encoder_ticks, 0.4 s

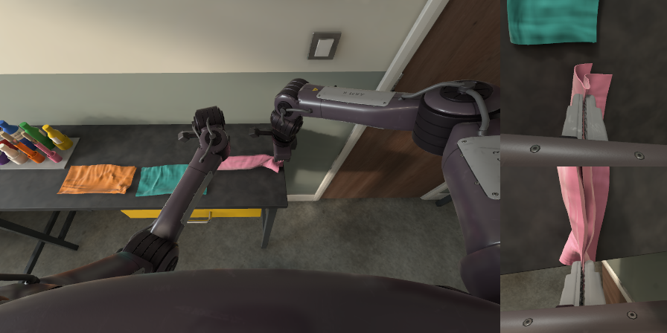R joints 83 19 -109 73 -63 -7 54, 564 -98 943, 14 0 -99, 99 1 14, 2. L joints 22 -3 -23 79 38 -94 -104, 564 104 945, 14 0 -99, 99 0 14, 2. Torso joints 873. Base. Head 0 57. Camera 127 -1 1570, 54 0 -84, 0 -100 0
2995,2268,812,2877,1328,1970,2659,2,2298,2011,1783,2952,2483,975,859,2,873,0,0,2048,2048,2701

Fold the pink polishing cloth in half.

2967,2331,788,3024,1403,1818,2714,0,2181,2025,1751,3058,2556,1091,820,0,872,0,0,2048,2049,2701
